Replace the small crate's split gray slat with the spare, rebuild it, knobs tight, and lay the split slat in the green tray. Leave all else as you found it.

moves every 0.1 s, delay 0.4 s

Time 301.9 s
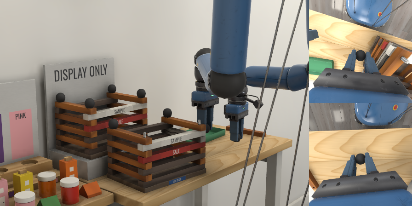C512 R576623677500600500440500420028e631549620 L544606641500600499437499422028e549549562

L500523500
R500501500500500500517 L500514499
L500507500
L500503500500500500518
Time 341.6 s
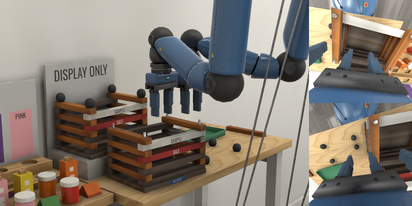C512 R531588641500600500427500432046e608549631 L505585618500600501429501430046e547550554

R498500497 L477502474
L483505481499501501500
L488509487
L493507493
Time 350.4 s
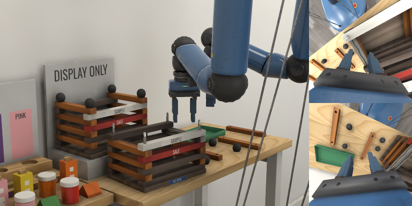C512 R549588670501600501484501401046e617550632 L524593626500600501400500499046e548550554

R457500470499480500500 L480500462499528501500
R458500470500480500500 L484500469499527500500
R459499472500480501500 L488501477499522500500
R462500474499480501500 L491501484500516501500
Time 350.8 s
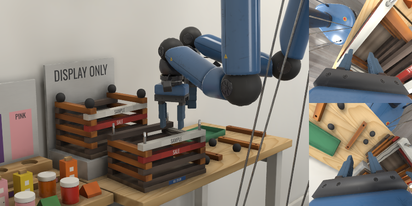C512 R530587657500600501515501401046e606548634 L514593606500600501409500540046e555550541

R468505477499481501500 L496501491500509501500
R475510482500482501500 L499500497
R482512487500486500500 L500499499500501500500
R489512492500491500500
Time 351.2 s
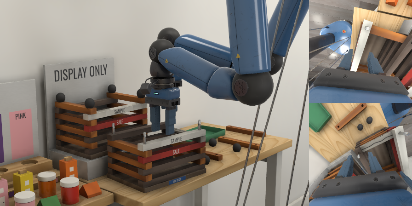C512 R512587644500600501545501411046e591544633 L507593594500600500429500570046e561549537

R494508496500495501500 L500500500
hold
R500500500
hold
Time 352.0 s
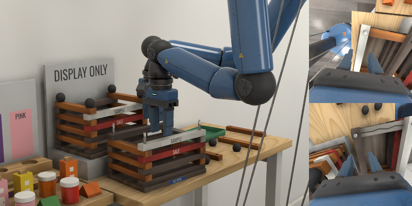C512 R501593636500600501567501426046e580540631 L507593592500600500433500574046e562549537

R501515500 L500515501
R500513500 L500514500
R500510500500500500460 L500510500500500500460
R500506500500500500460 L500506500500500500460
R500503500500500500460 L500502500500500500460
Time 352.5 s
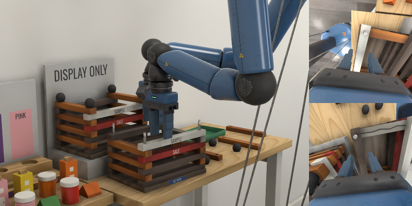C512 R501596636500600501567501426046e581540631 L506596592500600500433500574046e563548536

hold
R500500500500500500460 L501500500500500500468
hold
L500500500
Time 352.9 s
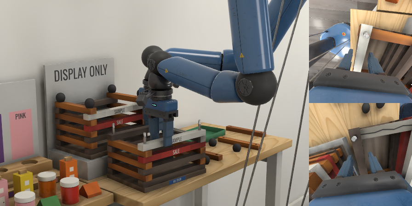C512 R501601636500600501567500426046e581540631 L506601592500600500433500574046e563548536

hold
hold
hold
hold
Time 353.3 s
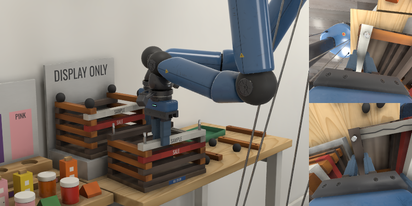C512 R501601636500600501567500426023e580540631 L506601592500600500433500574023e563548536

R500499500 L500496500
R500498500 L500491500
R500493500 L500483500
R500487500 L500476500
R500479500 L500473500
R500474500 L500474500
R500474500 L500481500
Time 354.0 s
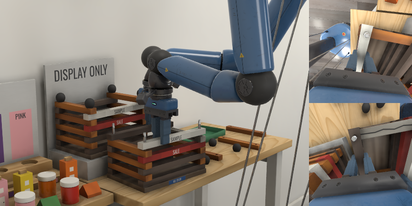C512 R501601636500600501567500426023e580540631 L506599592500600500433500574023e563548536

R500477500 L500488500
R500485500
R500492500
hold
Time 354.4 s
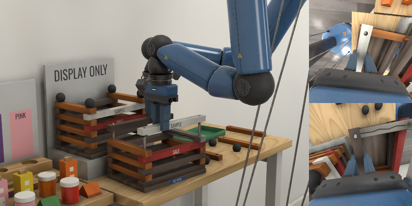C512 R501592636500600501567501426023e580540631 L506588592500600500433500574023e561549538

L501499500
hold
R500499500
R501498500 L500500499
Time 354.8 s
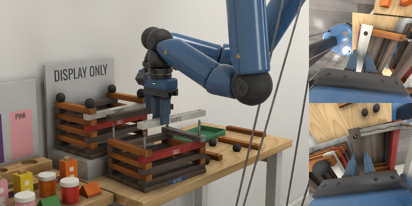C512 R501586636500600501567500426023e579539631 L506585592500600500433500574023e561549538

R507495502 L498500493
R516492504 L496500484
R530493508500499500500 L495499472
R542496511500498500500 L493499462
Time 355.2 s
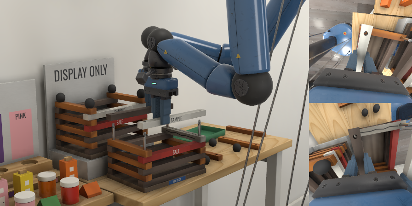C512 R501585636500600501567500426023e579539631 L506585592500600500433500574023e561549538

R548498513 L493499462
R550499514500498500500 L494500467
R550502515 L495500475
R550504515500499499500 L495500483
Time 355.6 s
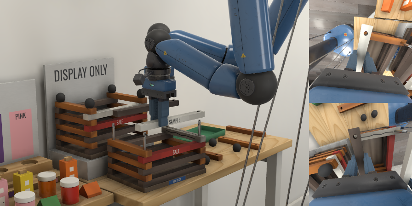C512 R508583638500600501567501426023e586542632 L505585585501600501433500574023e565548537

R549504515500498499500 L497500491
R550503515 L499500496
R550502514500498499500
R550500514
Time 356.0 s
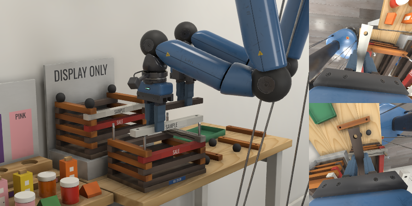C512 R529582645499600500569501428023e605548632 L502585571500600501433500574023e572547539

R548500514500499500500
R544503513500498500500
R537517511
R529533509501499499500
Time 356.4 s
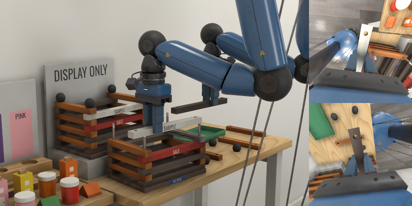C512 R551584651500600500571500430023e624550628 L501585568500600500433500574023e573547540

R520545506
R513550504501499500500
R507551502
R502550500
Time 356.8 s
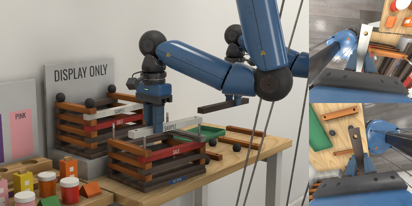C512 R571587657499600499573500431023e638548620 L501585568500600500433500574023e573547540

R500547500
R500542500
R500533500
R499524500
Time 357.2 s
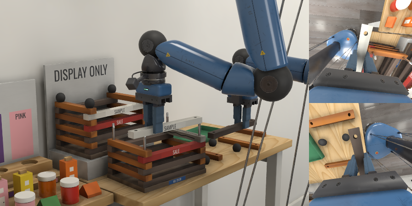C512 R577608659500600500574500432023e644547615 L501585568500600500433500574023e573547540

R500515500
R500508499
R500504500
R500502500500500500523 L500499500
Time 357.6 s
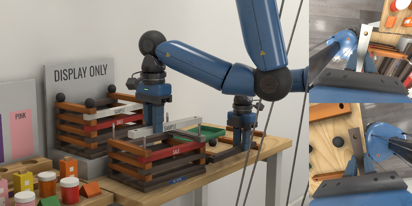C512 R577627659500600500574500432023e642547616 L501585568500600500433500574023e573547540

hold
hold
hold
hold
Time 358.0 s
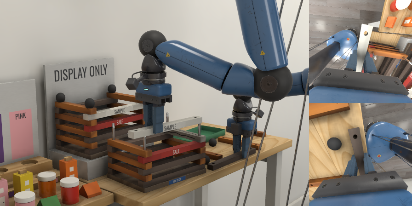C512 R577632659500600500574500432023e641548617 L501585568500600500433500574023e573547540

hold
hold
hold
R500492500
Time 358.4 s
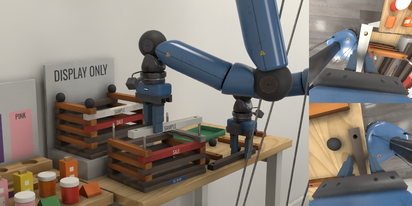C512 R577632659500600500574500432046e640548617 L501585568500600500433500574023e573547540

R499483499500501500500
R494470496500506500500
R486458492500514500500
R474451486499524500500
R463450481499533500500
R456457477500537500500
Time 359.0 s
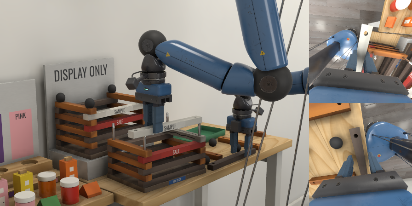C512 R577628659500600501573501432046e641547616 L501585569500600500433500574023e573547540

R453466475499538500500
R453477475499538500500
R453487475499538500500
R455495476499538500500
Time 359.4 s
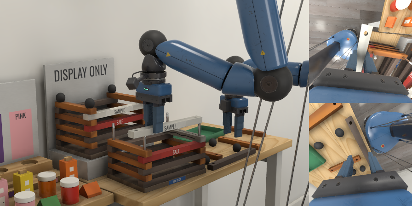C512 R566608653500600501546501411046e640548621 L501585568500600500433500574023e573547540

R458499477499538500500
R465500480499537500500
R471499485500535500500
R479499489500527501500
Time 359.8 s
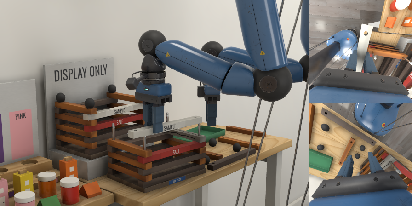C512 R546598642500600501490501400046e624550628 L501585569500600500433500574023e573547540

R487500493500519501500
R494500497499510500500
R498499499499503500500
hold
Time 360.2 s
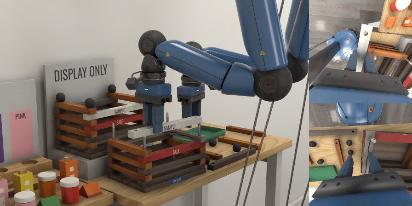C512 R530597633501600501439501421046e609549629 L501585568500600500433500574023e573547540

hold
R500503499
R500507499
R500512499
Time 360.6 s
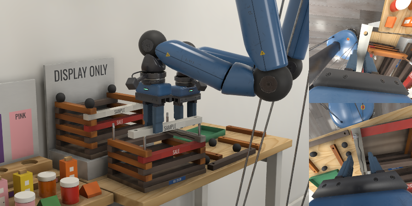C512 R527597631501600500426500433046e605549629 L501585568500600500433500574023e573547540

R500515500
R500514500
R500511500500501500460
R501506500500501500460
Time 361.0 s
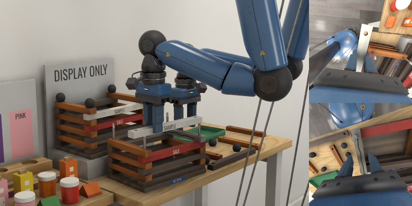C512 R526599631501600500426500433046e606549629 L501585568500600500433500574023e573547540

R500502500500500501460
R500500500500500501462
hold
hold
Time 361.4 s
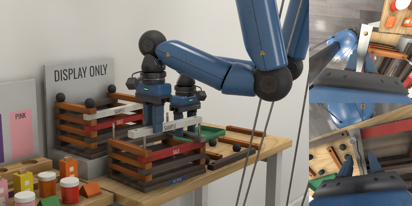C512 R527605631501600500425500434044e606549629 L501585568500600500433500574023e573547540

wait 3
R500496500
R500491500
R500483500
R500476500
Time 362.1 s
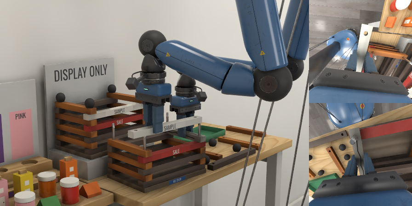C512 R527605631500600500425500434023e606549629 L501585568500600500433500574023e573547540

R500471500
R500470500
R500473500
R501479500
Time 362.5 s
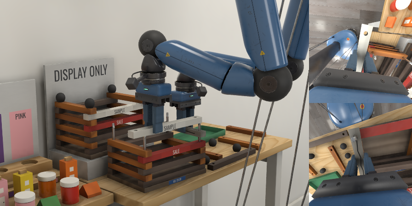C512 R526600631500600500425500434023e606549629 L501585568500600500433500574023e573547540

R501487500
R500493500
hold
hold
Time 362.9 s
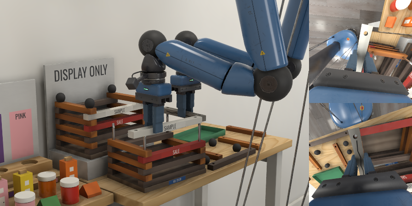C512 R527588631500600500425500434023e604548629 L501585568500600500433500574023e573547540

hold
R497500506500499500500
R494500515
R490500529500498500500
R486500540501497500500
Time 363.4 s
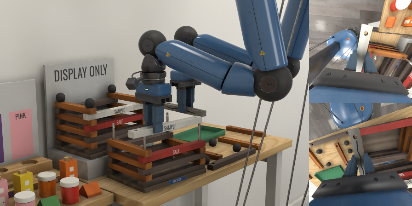C512 R527585631500600500425500434023e603548629 L501585568500600500433500574023e573547540

R483502547501497500500
R483507548501497500500
R484519545500497500500
R485532541500497500500
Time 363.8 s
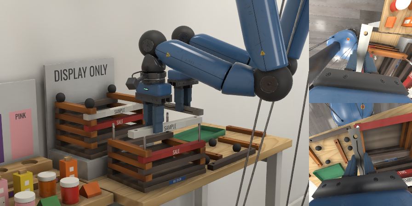C512 R524585638500600499427500432023e601548631 L501585568500600500433500574023e573547540

R488542533
R491548525501498501500
R494552517501498501500
R496551510
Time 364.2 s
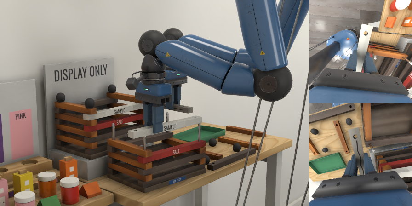C512 R516589658501600500430500429023e592544637 L501585569500600500433500574023e573547540

R498546504
R500540500
R501531498
R500522498
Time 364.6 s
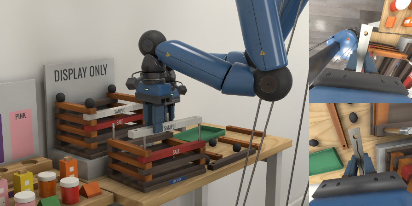C512 R512610670501600500432500427023e586541642 L501585569500600500433500574023e573547540

R500513499
R500506500
R500503500
R500501499500500500523
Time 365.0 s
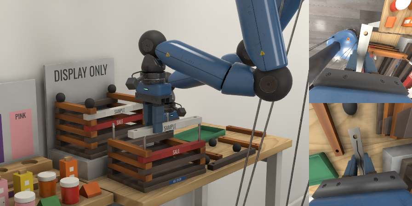C512 R512628672501600500432500426023e580538645 L501585568500600500433500574023e573547540

hold
hold
R500501500
hold
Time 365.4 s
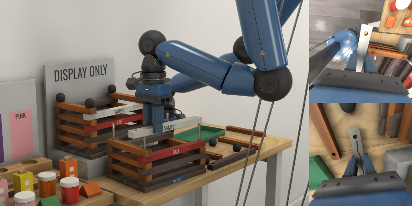C512 R512632672500600500432500426023e578537646 L501585568500600500433500574023e573547540

hold
hold
hold
R502492501
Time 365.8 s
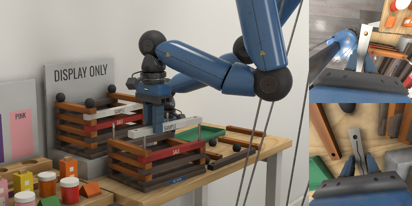C512 R512632671500600500432500426044e578537646 L501585568500600500433500574023e573547540

R505483503
R514474511
R524468519
R534472526
R540481531
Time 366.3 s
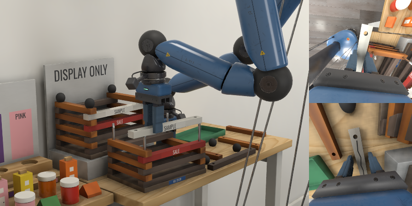C512 R512632671500600500432500426046e579537645 L501585568500600500433500574023e573547540

R541492532
R541498533
R541500533
R541500532
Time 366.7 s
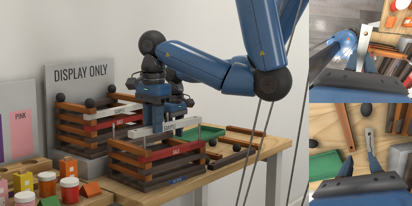C512 R521618679500600500432500426046e591543644 L501585568500600500433500574023e573547540

R541500532
R541500532
R541500532
R541500532
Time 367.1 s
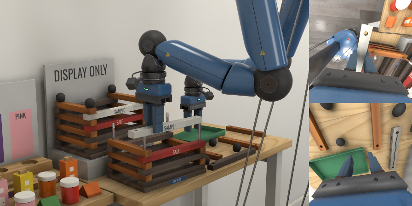C512 R540616694500600500432500426046e602546645 L501585569500600500433500574023e573547540

R541500532
R540500532
R540500532
R540500533
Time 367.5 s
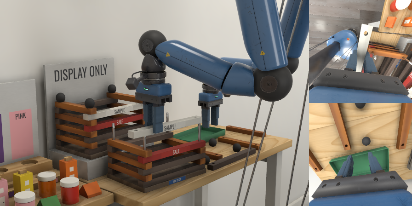C512 R557616708500600500432500426046e608547647 L501585568500600500433500574023e573547540

R540500532
R538500530
R532503525
R526507521
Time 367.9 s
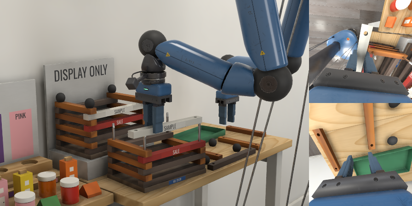C512 R575616722500600500432500426046e611547651 L501585568500600500433500574023e573547540

R519511515
R513513510
R507510505
R502504502
